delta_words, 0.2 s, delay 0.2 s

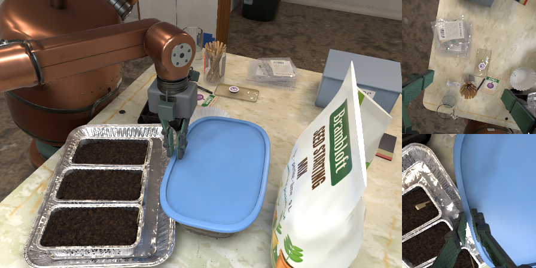R -48 544 565, 1 100 -1, 97 -1 -25, 13. L 184 347 1084, 0 100 0, -39 0 -92, 138. Camera 678, 2 66 75, 100 -3 0

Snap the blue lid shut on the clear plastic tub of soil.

R up 8 away 1 tipaway 1 tipleft 1 close 13 L right 0
